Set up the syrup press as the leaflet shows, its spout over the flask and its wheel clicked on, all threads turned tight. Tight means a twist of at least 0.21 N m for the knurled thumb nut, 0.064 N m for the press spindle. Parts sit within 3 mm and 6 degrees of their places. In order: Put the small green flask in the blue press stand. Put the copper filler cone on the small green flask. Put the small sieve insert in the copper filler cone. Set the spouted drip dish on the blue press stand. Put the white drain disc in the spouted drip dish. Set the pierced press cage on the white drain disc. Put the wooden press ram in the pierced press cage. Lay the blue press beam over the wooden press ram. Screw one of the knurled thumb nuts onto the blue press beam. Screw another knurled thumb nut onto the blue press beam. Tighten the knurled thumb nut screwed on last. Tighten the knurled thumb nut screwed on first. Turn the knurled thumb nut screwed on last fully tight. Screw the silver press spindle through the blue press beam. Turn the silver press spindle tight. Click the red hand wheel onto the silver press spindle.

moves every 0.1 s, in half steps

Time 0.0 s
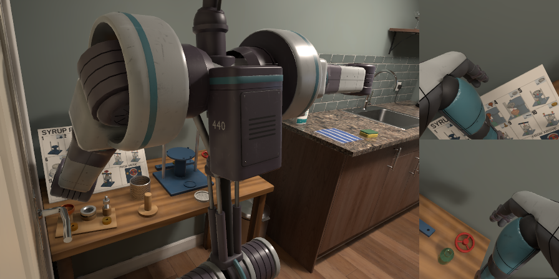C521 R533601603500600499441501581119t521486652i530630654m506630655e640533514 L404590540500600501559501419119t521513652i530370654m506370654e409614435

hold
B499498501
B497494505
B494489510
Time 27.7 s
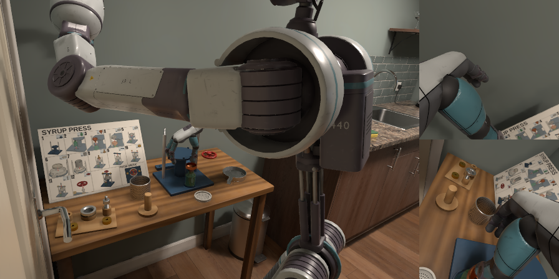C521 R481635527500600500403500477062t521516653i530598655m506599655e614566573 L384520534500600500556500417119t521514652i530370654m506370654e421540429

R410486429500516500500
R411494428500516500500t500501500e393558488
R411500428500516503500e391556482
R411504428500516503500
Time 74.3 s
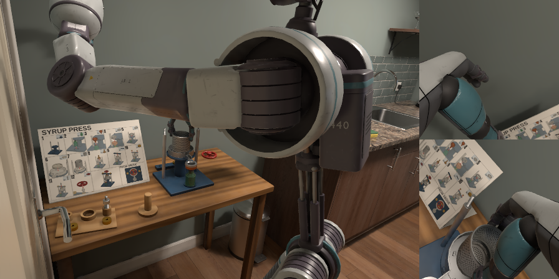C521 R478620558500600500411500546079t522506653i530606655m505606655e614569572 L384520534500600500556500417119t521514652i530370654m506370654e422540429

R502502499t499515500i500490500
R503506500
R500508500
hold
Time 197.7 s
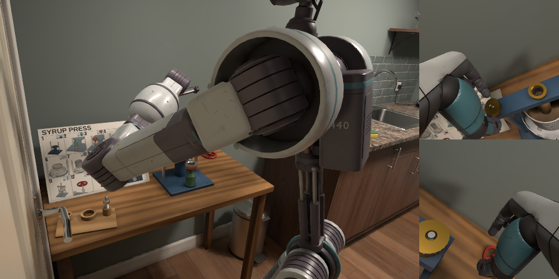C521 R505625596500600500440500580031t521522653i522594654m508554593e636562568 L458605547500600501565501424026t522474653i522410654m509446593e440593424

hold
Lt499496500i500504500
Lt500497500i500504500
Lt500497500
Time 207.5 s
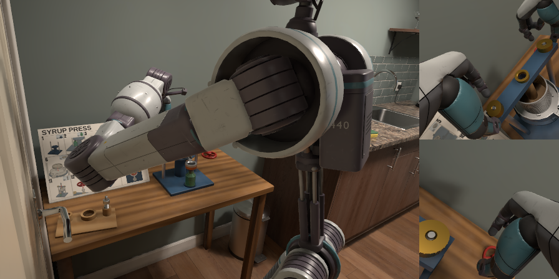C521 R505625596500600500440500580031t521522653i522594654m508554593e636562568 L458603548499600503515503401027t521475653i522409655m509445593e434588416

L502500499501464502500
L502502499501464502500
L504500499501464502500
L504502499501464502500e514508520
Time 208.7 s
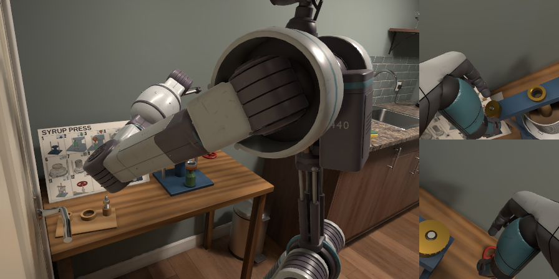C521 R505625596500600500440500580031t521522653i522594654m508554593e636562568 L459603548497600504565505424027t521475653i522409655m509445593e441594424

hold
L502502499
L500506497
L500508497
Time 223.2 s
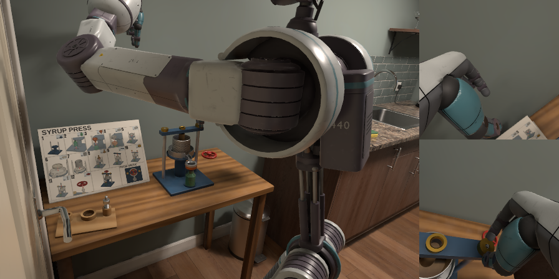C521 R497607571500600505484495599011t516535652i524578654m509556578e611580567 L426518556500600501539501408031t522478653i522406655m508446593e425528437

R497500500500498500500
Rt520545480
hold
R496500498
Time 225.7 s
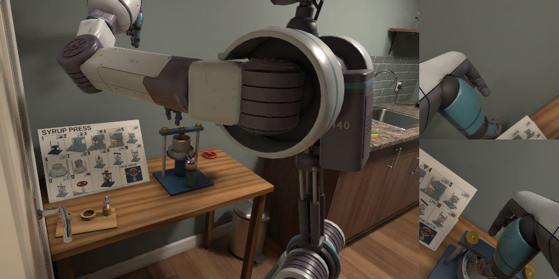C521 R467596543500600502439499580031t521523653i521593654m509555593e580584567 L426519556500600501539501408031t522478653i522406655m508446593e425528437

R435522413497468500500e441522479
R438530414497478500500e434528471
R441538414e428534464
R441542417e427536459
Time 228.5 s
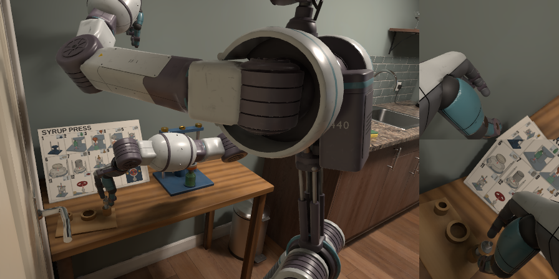C521 R417657476500600500426500568022t521528653i522587655m509555593e533613521 L426518556500600501539501408031t522478653i522406655m508446593e424528437

Rt501510498i502489498m500500498
R500500500t500501500i500499500m499500500
Rt500502501i500499501m500500501
Rt500500501i500499501
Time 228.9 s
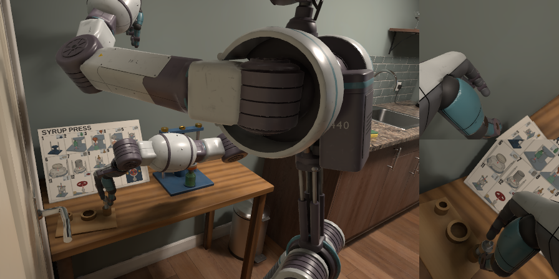C521 R417658476500600500426500568017t522532653i523583655m508554592e533613521 L425518556500600501539501408031t522478653i522406655m508446593e424528437

Rt500503500i500496500
Rt500505500i501494500
hold
Rt500504500i501495500
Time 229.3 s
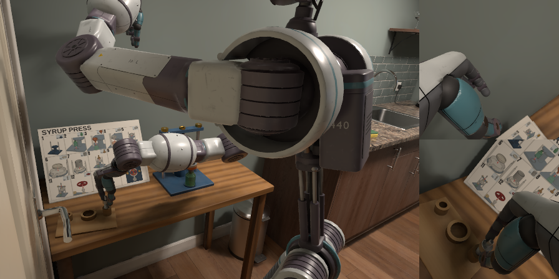C521 R417657476500600500426500568010t522536653i524578655m509554593e533613521 L425518556500600501539501408031t522478653i522406655m508446593e424528437

Rt499500500i500499500
Rt500504499i500495499m500500499
Rt501508498i501492498m500499496
Rt501510497i501490497
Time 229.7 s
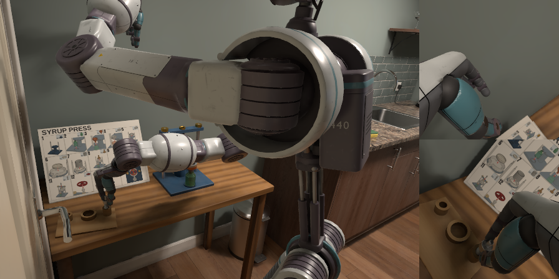C521 R417657476500600500426500568008t522536653i524576655m509554592e533613521 L425518556500600501539501408031t522478653i522406655m508446593e424528437

R500490500m500500496e495492507
R500466500t501511498i502489497m500500496e491486511
R504444505m500500496e492482515
R513438515500496500500m500500496e502482524
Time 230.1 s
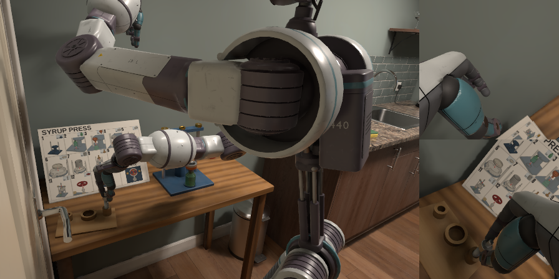C521 R417652476500600500426500568007t521537653i524576655m509554586e532611523 L425518556500600501539501408031t522478653i522406655m508446593e424528436

R527438532500494500500m500500496e517480543
R545436554500490500500e538476562
R556432568499488498500m500500496e554472574
R560428575499486498500e561466579
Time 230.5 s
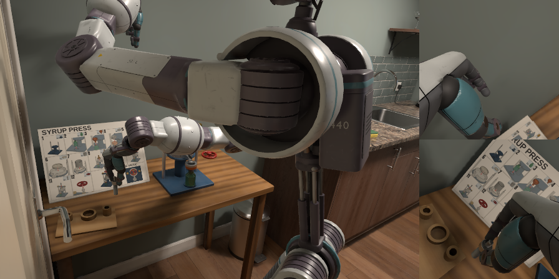C521 R425638486500600500422499563007t521537653i524576655m509554582e539606535 L425518556500600501539501408031t522478653i522406655m508446593e425528436

R562430574499486498500e564464577
R563430572500486497500m500502498e567462574
R563430572500486497500e569458570
R563430572500484500500e572456568
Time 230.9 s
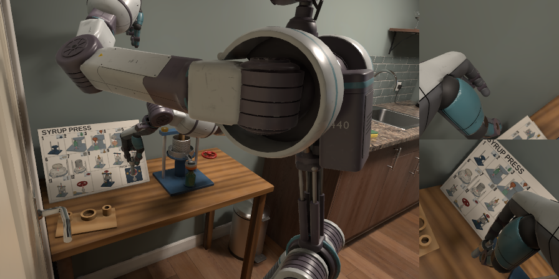C521 R438624500500600500416500554008t521537653i524576655m509556579e552598550 L425518556500600501539501408031t522478653i522406655m508446593e425528436

R564432574500486500500e578452565
R564432574499486498500e580450561
R563430575499486498500e581444557
R563434575499486498500
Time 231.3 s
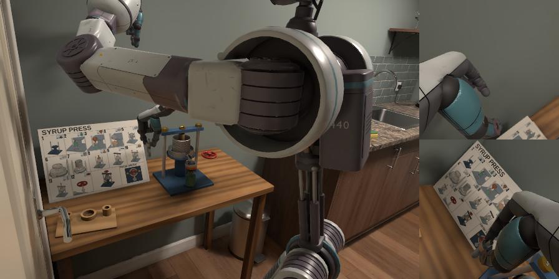C521 R451610515499600500411499545008t521537653i524576655m509556578e569588562 L426518556500600501539501408031t522478653i522406655m508446593e425528436

R564436577499486498500
R564436580499486498500
R562438581500486500500
R561442585500486500500
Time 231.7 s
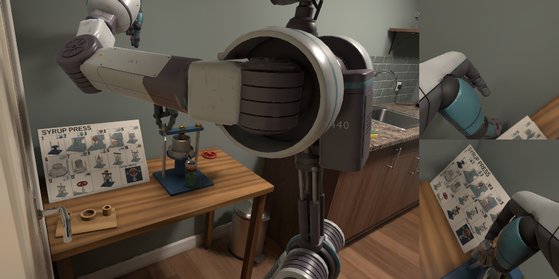C521 R464597531499600500407499536008t521537653i524576655m509556578e588577571 L425518556500600501539501408031t522478653i522406655m508446593e424528436

R559450589499486498500e597432526
R557462596499486498500
R550478597500486500500
R537500589500488500500
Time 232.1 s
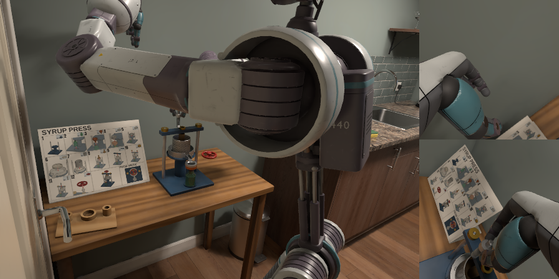C521 R475589550500600501403500526008t521537653i524576655m509556578e608564575 L426518556500600501539501408031t522478653i522406655m508446593e425528436

R525510570500490500500
R511506538
R503502510t503511497i501490497
hold
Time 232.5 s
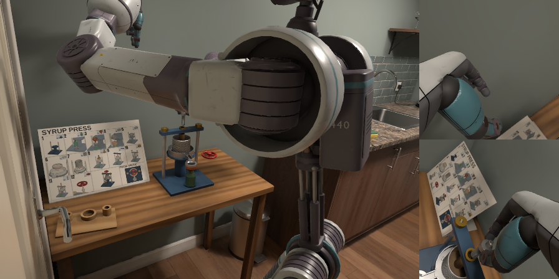C521 R479590560499600500402499521008t521537653i524576655m509556578e614561574 L426518556500600501539501408031t522478653i522406655m508446593e425528436

hold
hold
hold
R498502501
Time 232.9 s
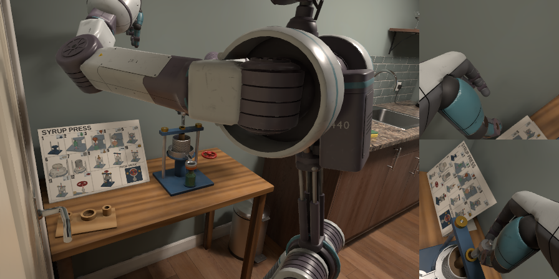C521 R479590559500600500402499522008t522537653i524576655m509556578e614561574 L425518556500600501539501408031t522478653i522406655m508446593e425528436

R497504500
R496504498499500498500
R496504498497500500500
R497506500
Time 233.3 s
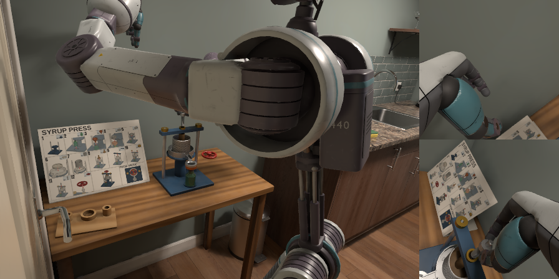C521 R478591559500600500402500522008t522537653i524576655m509556578e614562574 L425518556500600501539501408031t522478653i522406655m508446593e425528436

R500508500
R500508500
R500508500
R500508500
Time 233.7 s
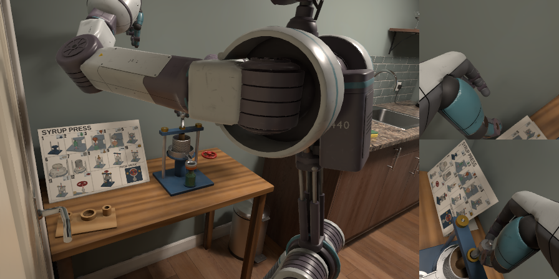C521 R478593559500600499402500522008t522537653i524576655m509556578e614562574 L426518556500600501539501408031t522478653i522406655m508446593e425528436

R500508500
R500506500
R500498500
hold
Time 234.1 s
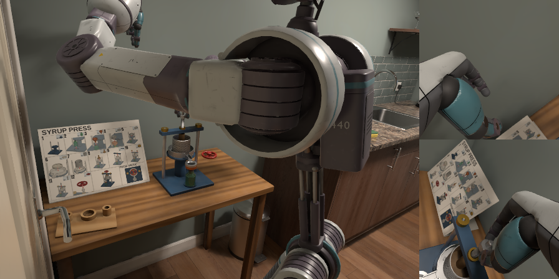C521 R478594559500600499402500522008t522537653i524575655m509556578e614563574 L426518556500600501539501408031t522478653i522406655m508446593e425528436

hold
Rt500511497
hold
hold
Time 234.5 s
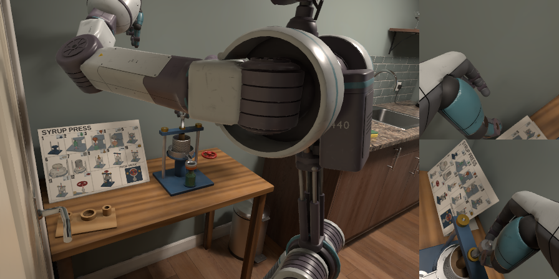C521 R478594559500600499402500522008t522537653i524575655m509556578e614563574 L426518556500600501539501408031t522478653i522406655m508446593e425528436

R500500500
R500502500
R500504500500506500500
R500506500500518500500
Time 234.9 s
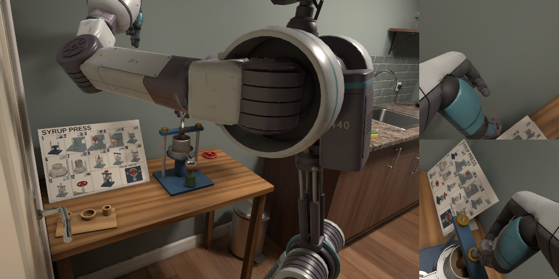C521 R478594559499600499403500523008t522537653i524575655m509556578e614563574 L426518556500600501539501408031t522478653i522406655m508446593e425528436

R500506500500528500500
R500504500500536500500
R500504500500540500500
R500502500500542500500
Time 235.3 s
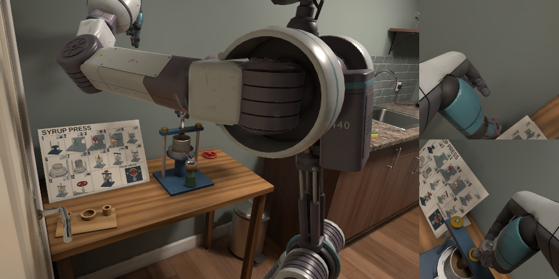C521 R478594559499600499409499542008t520537653i524575655m509556578e612565573 L426518556500600501539501408031t522478653i522406655m508446593e425528436

R502502499502544499500
R502504499502544499500
R500502500502542499500t503511497
R500502500500542500500
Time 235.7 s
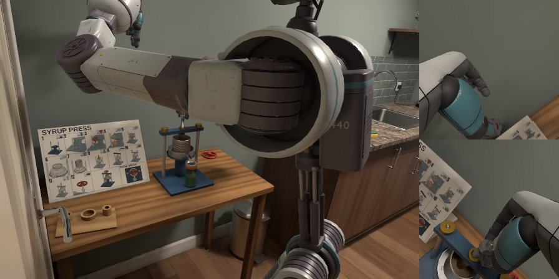C521 R479594559499600499428500569008t520537653i524575655m509556578e606569573 L426518556500600501539501408031t522478653i522406655m508446593e425528436

R500502500500534500500
R499502498502518499500
R499502498
hold
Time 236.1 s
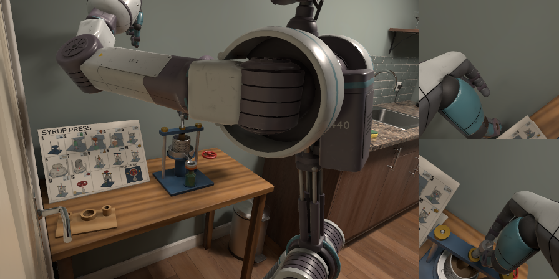C521 R479594559499600500439499580008t520537653i524575655m509556578e601572572 L426518556500600501539501408031t522478653i522406655m508446593e425528436

hold
R500504500t502505499i501495499
Rt500499500i500499500
R500502500i500501500
R499500498t500499500
R502498493i500501500
R511498488t500499500i500501500
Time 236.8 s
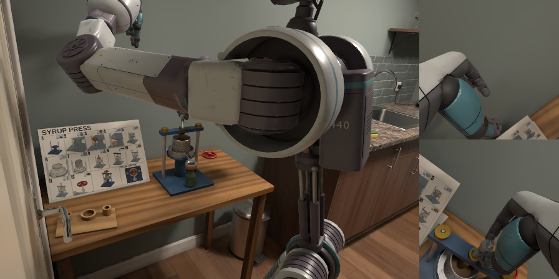C521 R479594559499600500439500580011t520535653i523578655m509556578e601572572 L425518556500600501539501408031t522478653i522406655m508446593e425528436

R528500493500490500500t500495500i499504499m500500501
R540500498500482500500t501492500i499508499m500499506
R546500493500476500500t501492500i499508498m500500507
R540500479499474498500i499506498m500500507
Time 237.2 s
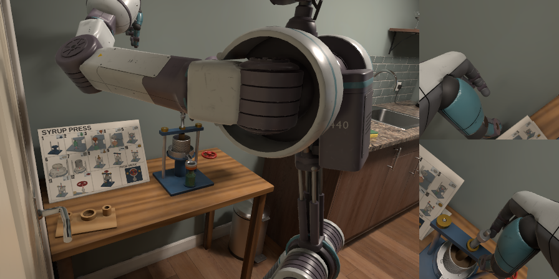C521 R485594557499600500431499573024t521528653i522589655m509555584e611568573 L425518556500600501539501408031t522478653i522406655m508446593e425528436

R524504470499474498500t500499500m500500507
R505504465500476500500m500499506
R484502469498476501500i500497500m499499505
R467504470497472500500i500495501
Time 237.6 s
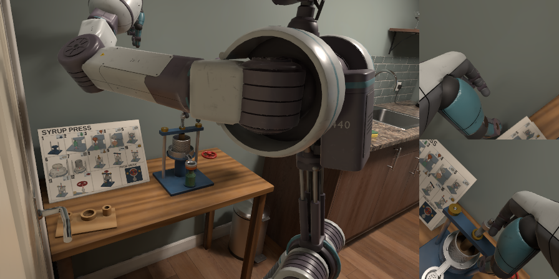C521 R490595553499600501421499562024t521527653i522588653m509555591e617566572 L427518557500600501539501408031t522478653i522406655m508446593e425528437

R456502488499470498500
R451504504499468498500i498509502m500500501
R466506534500472497500i498512502
R489506553499474498500i498513502
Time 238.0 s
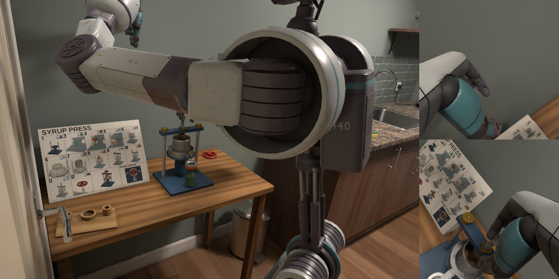C521 R482595552500600500410500544023t521527653i523586654m508554593e614566573 L424518554500600502539501408031t522478653i522406655m508446593e424528436

R516504557500476500500i498509501e541464502
R533500546498476501500
R538498523500476500500i500499500
R533502502500478500500i500496500
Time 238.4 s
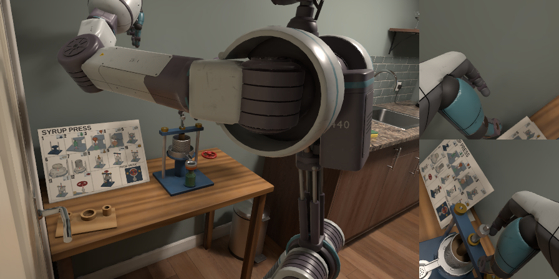C521 R487595561500600500404500528027t521527653i521595655m508554593e623559573 L426518557500600501539501408031t522478653i522406655m508446593e425528437

R523504481500484500500i500495499
R511504467
R495504457i501495499
R477504454
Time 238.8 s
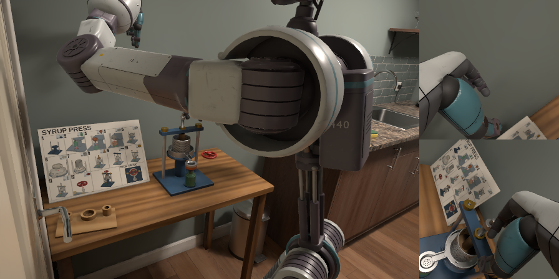C521 R491596558500600500403500523022t521527653i523585654m508554593e628557572 L426519557500600501539501408031t522478653i522406655m508446593e425528437

R460504465i499504501
R450504487i498510502
R459504519i498512502
R476506543i498514502
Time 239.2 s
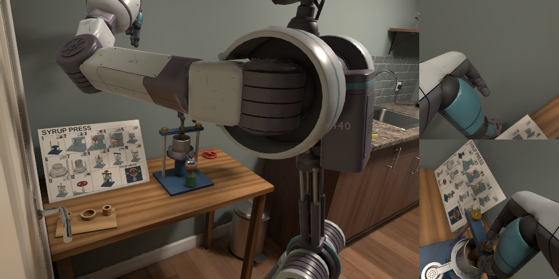C521 R483596553500600500402500521021t521527653i523584654m508554593e619562573 L425518555500600502539501408031t522478653i522406655m508446593e425528436

R504504551i498512501
R524504545i498504500
R536500522i499500500
R536500496i500496499
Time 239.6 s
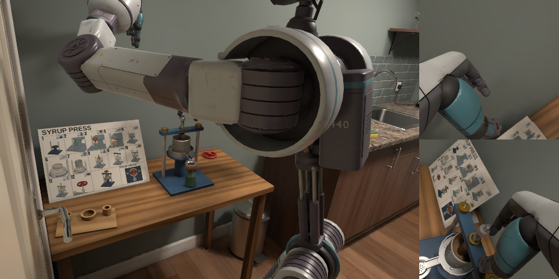C521 R487597562500600499402500521027t521527653i521595655m508554593e624559573 L426518557500600501539501408031t522478653i522406655m508446593e425528437

R526502475i501495499
R512504464i501495499
R494504458i500496500
R475504458i500500501
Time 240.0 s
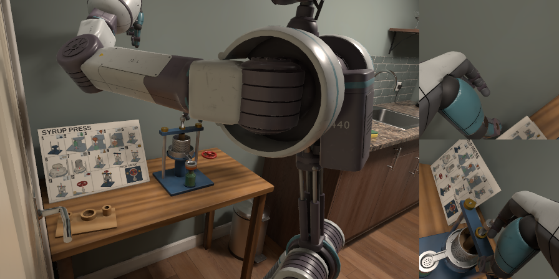C521 R491597557500600500403500523022t521527653i523585654m508554593e628557572 L426518557500600501539501408031t522478653i522406655m508446593e425528437

R460506468i499504501
R453506490i498510501
R460504521i498512501
R476504543i498514502
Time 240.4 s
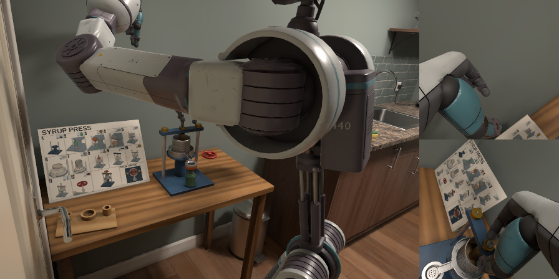C521 R483598553500600500402500521021t521527653i524584654m508554593e620563572 L425518555500600501539501408031t522478653i522406655m508446593e425528436

R502504553i497512501
R524504545
R536502522i499501500
R536500496i500496500e541470497
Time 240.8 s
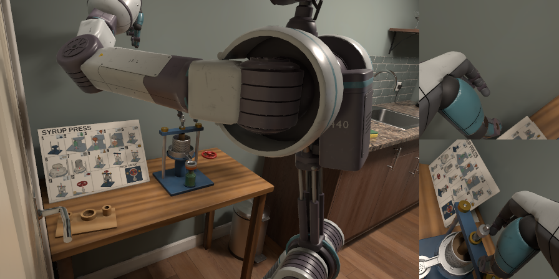C521 R487598562500600499402500521027t521527653i521595655m508554593e624560572 L426518557500600501539501408031t522478653i522406655m508446593e425528437

R525502474i500494500
R514502467i501495499
R505504472i501495499
Ri500499500
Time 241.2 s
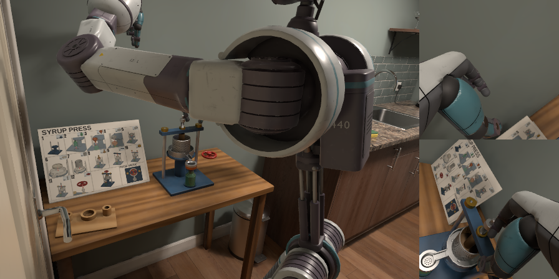C521 R491598558500600500403500523023t521527653i522587654m508554593e629557572 L426519556500600501539501408031t522478653i522406655m508446593e425528436

R495502488
Ri499502501
Ri499504500
Ri499505500
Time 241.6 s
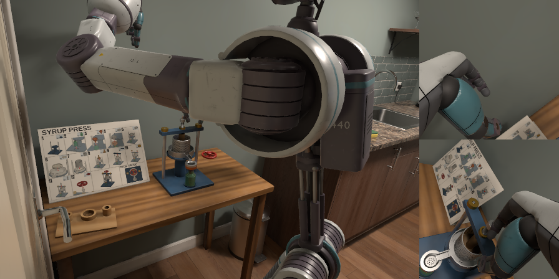C521 R491599556500600500403500522022t521527653i523585654m508554593e629557572 L426518556500600501539501408031t522478653i522406655m508446593e425528436

R494500499i499506500
Ri499507501
R485500489i499508501
R473500473i499509501
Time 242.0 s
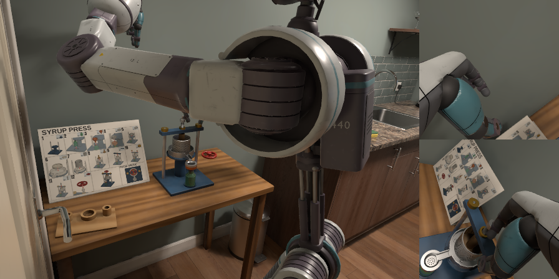C521 R491599556500600500402500522022t521527653i523584654m508554593e628557572 L426518556500600501539501408031t522478653i522406655m508446593e425528436

R460500471i499510501
R452502486i498512501
R455502509i498511501
R468502527i498507500
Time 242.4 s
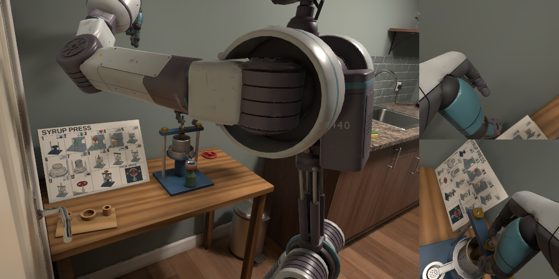C521 R483599552500600500402500521027t521527653i521594655m508554593e619563573 L425518556500600501539501408031t522478653i522406655m508446593e425528436

R485502526i500498499
Ri501494499
R501500502
hold
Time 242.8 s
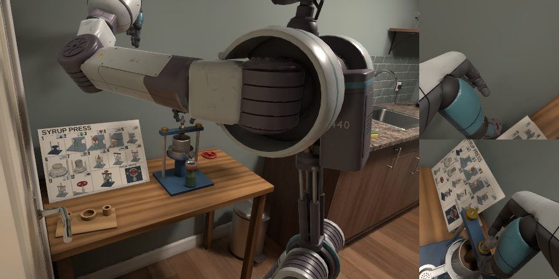C521 R481599556500600500402500521025t521527653i522592654m508554593e617564573 L426518556500600501539501408031t522478653i522406655m508446593e425528436

Ri500497500
R498500501
hold
R500500503i500498500
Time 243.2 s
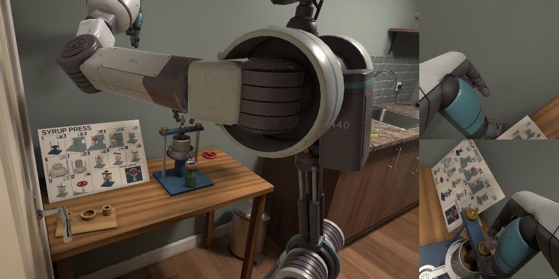C521 R481599556500600500402500521024t521527653i522590655m508554593e617564573 L425518556500600501539501408031t522478653i522406655m508446593e425528436

hold
hold
hold
hold
R503500503
